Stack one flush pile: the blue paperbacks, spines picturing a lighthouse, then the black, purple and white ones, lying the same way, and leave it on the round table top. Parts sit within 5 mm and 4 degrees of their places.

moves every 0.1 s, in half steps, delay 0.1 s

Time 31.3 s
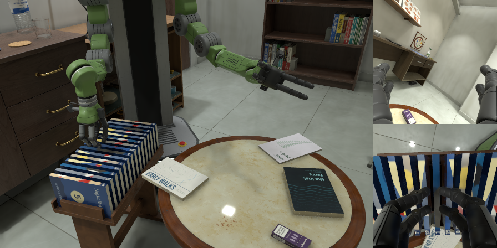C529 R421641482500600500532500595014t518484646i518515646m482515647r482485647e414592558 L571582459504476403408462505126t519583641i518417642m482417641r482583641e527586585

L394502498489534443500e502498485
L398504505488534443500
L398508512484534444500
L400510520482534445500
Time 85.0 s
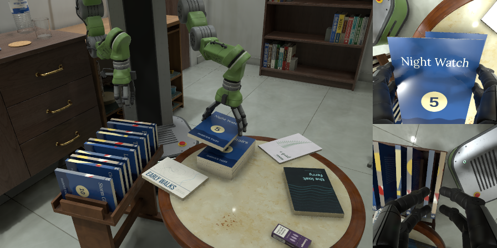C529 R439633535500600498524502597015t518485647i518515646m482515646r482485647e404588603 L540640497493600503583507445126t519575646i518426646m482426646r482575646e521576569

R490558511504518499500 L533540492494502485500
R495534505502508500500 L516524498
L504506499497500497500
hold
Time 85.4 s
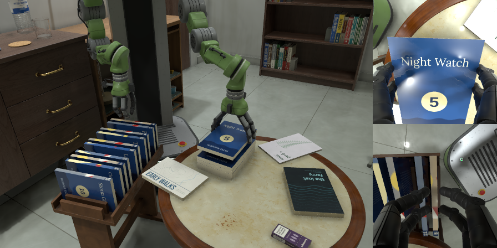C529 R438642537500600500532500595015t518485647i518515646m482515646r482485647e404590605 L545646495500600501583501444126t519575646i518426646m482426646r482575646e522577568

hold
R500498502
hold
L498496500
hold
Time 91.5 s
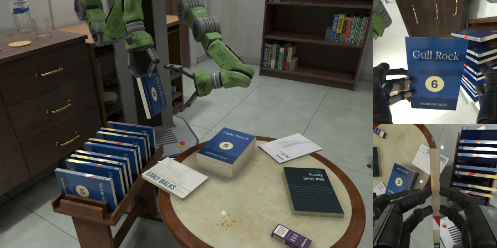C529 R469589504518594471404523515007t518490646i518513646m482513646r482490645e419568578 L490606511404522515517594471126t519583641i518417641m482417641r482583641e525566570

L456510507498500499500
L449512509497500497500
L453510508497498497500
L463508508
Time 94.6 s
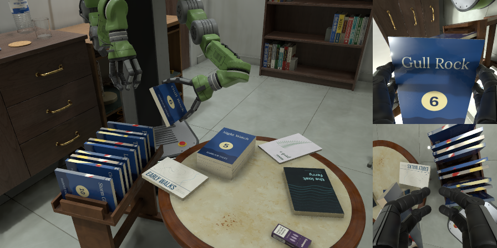C529 R451597495509596475420522555014t518485646i518515646m482515646r482485646e418572574 L494617508414548514541584463126t519575645i518426646m482426646r482575645e523568570

R450548467512552497500 L566520483488506454500
R453548469512552497500 L562522484489506455500t500473506i500541506m500538506
R452546467510554498500 L562522484489504455500
R450546467510554498500 L562522486488504454500
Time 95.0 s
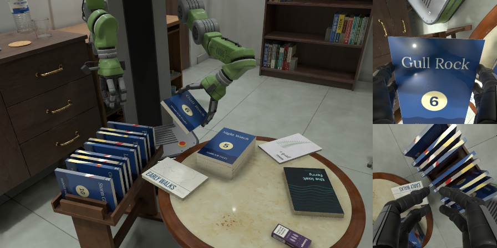C529 R440608487503598482448517584014t518485646i518515646m482515646r482485647e418575568 L509623504435575512564563456126t519575645i518426646m482426646r482575645e524568569

R450548467510552498500 L562522484488504454500
R450550465510552498500 L562524484488506454500
R447552464510552498500 L564526484489506455500
R445554464510552498500 L566528485489504455500
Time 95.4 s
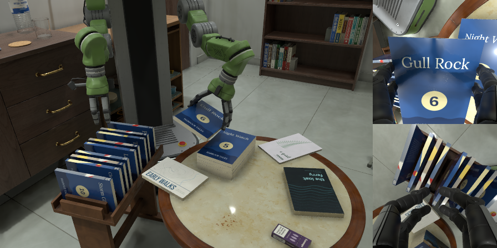C529 R429619480499600490487510599014t518485646i518515646m482515646r482485647e417577559 L524629500464593508579534449126t519575645i518426646m482426646r482575646e522572569

R448562466510550498500 L566534485489504457500
R455568470507544496500 L562536484489504464500
R470566479505532497500 L548538488492502475500
R483556490502518500500 L533536493495502487500
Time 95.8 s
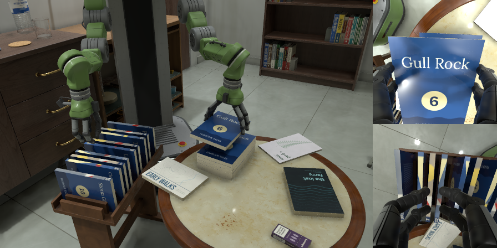C529 R418633472500600499524501597014t518485646i518515646m482515646r482485647e414578550 L540637496494600502584506445126t519575645i518426646m482426646r482575646e521576569

R493534498 L518520497
L504506501
L499498502498500499500
hold
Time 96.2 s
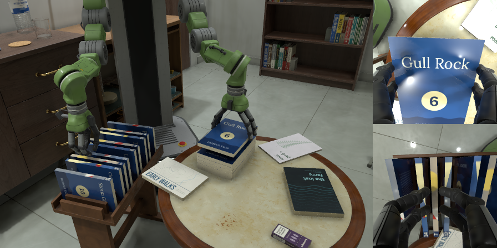C529 R416642470500600500532500595014t518485646i518515646m482515646r482485647e413580548 L545642495499600500583500445126t519575645i518426646m482426646r482575646e522577569

R500502502 L498500500
R504518499 L498512500
R508532498 L498522500
R508536500 L496524501
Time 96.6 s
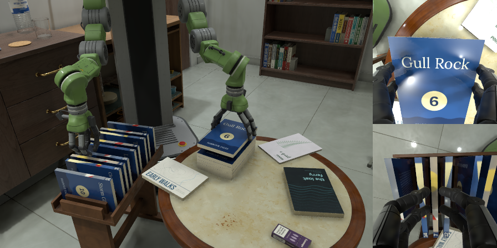C529 R416644470500600500532500595014t518485646i518515646m482515646r482485647e414580547 L544645495500600500583500445126t519575645i518426646m482426646r482575646e521577569

R506530500 L498520500498498500500t500472506m500537506
R504520499 L499514502
R502516501t500502500i500498500m500499500r500502500 L499508502t500479505i500531506m500528506r500469506
Rt500504501i500501501m500501501r500498501 Lt500493502i500510503m500509503r500490503
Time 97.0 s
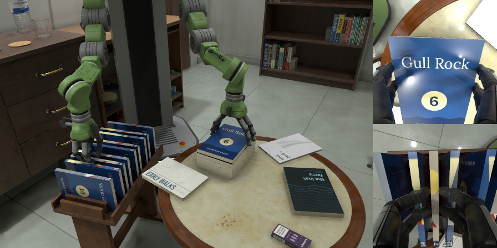C529 R417649469500600500532500595014t518485646i518514646m482515646r482487646e414581546 L544649495500600500584500445126t519575645i518426646m482426646r482575646e521577569

R501512506t500504500 Lt500501500i500499500m500500501r500501500
Rt500500499i500499500m500500501r500499500 Lt500502500m500499500r500501500
Rt500508495i500486494m500486494r500512495 Lt500502500i500499500m500499500r500502500
Rt500517491i500473487m500474487r500524489 Lt500502499i500499499m500499499r500502499
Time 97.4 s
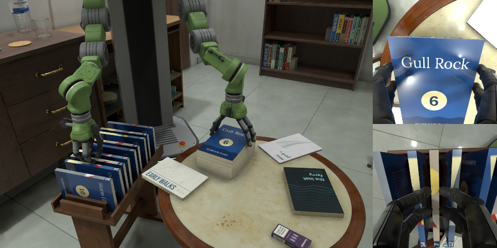C529 R417650469500600499532501595011t518487647i518514646m482515646r482488645e414581546 L544649495500600499584500445126t519577645i518424645m482423645r482577645e521578569

Rt500523488i500467481m500467481r500531483 Lt500504497i500496497m500496497r500504497
Lt500506496i500492495m500493495r500506496
Rm500469482 Lt500504497i500494497m500494497r500505497
hold
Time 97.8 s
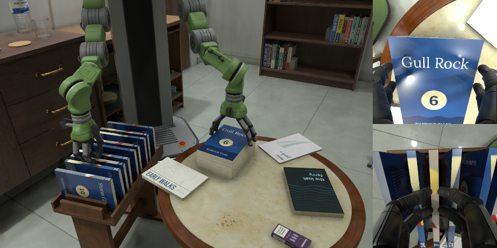C529 R418650469500600499532500595008t518489645i518512645m482512645r482489644e414581547 L544649495500600499584500445126t519581642i518420643m482420643r482580643e521578569

Lm500499500
Lm500501500
R501506504 L500496500i500501500
R501490504 L500482500
R501472504 L498466500500500502500
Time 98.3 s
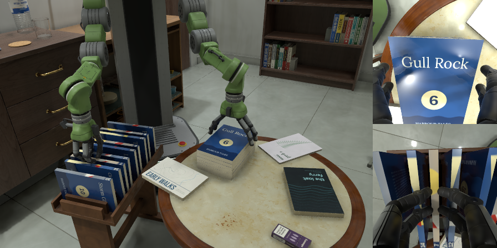C529 R418650470500600500532500595008t518489645i518512645m482512645r482489645e414581547 L544648495500600499584500445126t519583641i518417641m482417641r482583641e521578569

R500454502 L493456504502500510500
R500444502 L485452508505498519500
R500432502 L472456511506498525500
R500422502 L460462514507498529500
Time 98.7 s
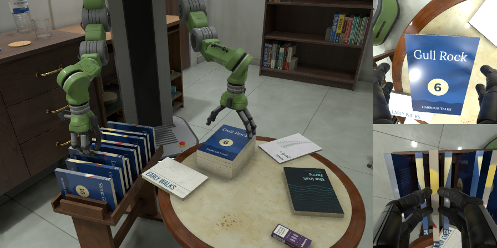C529 R418638470500600500532500595008t518489645i518512645m482512645r482489645e414579547 L540638496488599502584511446126t519583641i518417641m482417641r482583641e523575568

R500410500 L455468516508496533500
R500400500 L455470516508496533500
R500388502500494500500 L456470515508498533500
R506386507498486500500 L458472513509496535500
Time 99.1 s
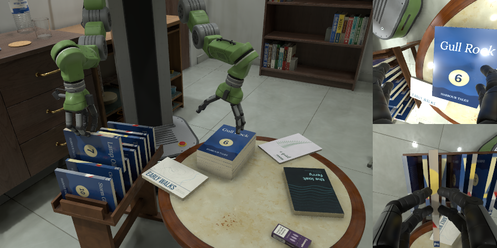C529 R418620470500600499531501595008t518489645i518512645m482512645r482489645e414575546 L531632499468595506581530449126t519583641i518417641m482417641r482583641e524572568

R528410522494468501500 L458472515509496535500
R553440536491452504500 L460472514509496535500
R560460542489444505500 L460474514508498533500
R563472544489442505500 L460474514508498533500e510486491
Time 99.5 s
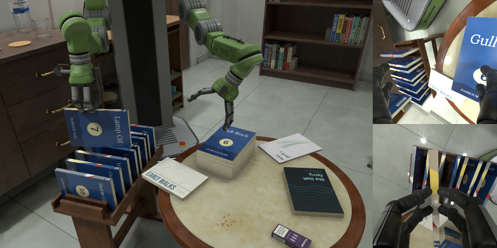C529 R425603475499600492504508600008t518489645i518512645m482512645r482489645e416568550 L521626502445583510571553454126t519583641i518417641m482417641r482583641e527568567

R560478542491442504500 L460474514508496533500e511492493
R558480541490442502500 L460474514508496533500
R556480539488442503500 L458474515508496533500
R554480540488442503500 L458474515508496533500
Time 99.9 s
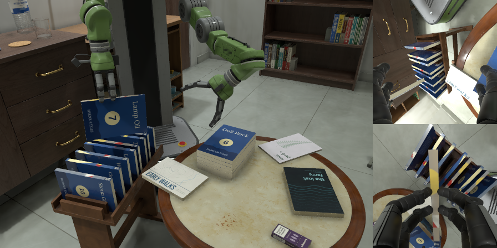C529 R438599484501599484461515591008t518489645i518512645m482512645r482489645e419568561 L512620504427567513557571459126t519583641i518417641m482417641r482583641e528566566

R554480540488442503500 L458474515508498533500
R556480539488444503500 L456472515507498533500
R556478539488444503500 L455472516507496533500
R556478541488442503500 L453472516508496531500
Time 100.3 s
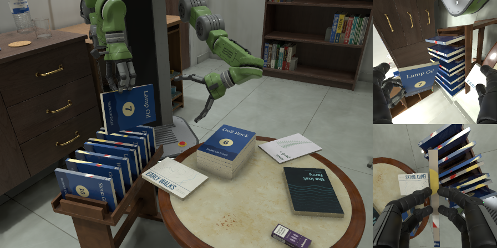C529 R451595492506597476426521564008t518489645i518512645m482512645r482489645e420569570 L502614507412546515539585465126t519583641i518417641m482417641r482583641e528563566

R558478543488444503500t500521489m500468481 L456472513507498527500
R560478542488448503500 L460476514506498523500e490510509
R557480539490456502500 L464480513505498519500e487518514
R548482533494466501500 L470482512503498514500
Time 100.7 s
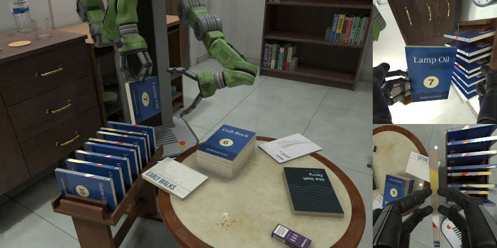C529 R464590501514595471406522527008t518488645i518512645m482512645r482489645e420569576 L493608510405528515522593470126t519583641i518417641m482417641r482583641e526564568

R526488520498480499500 L483488506502500508500
R506496509500494498500
hold
hold
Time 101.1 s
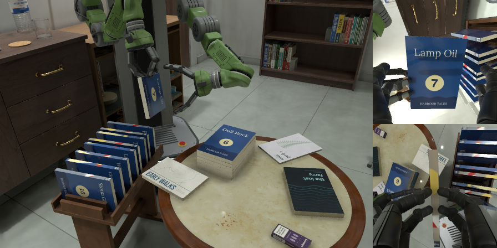C529 R469588504518594471404523514008t518488645i518512645m482512645r482489645e420568577 L490606511404523515518594471126t519583641i518417641m482417641r482583641e524565570

hold
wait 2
L499500504
hold
hold
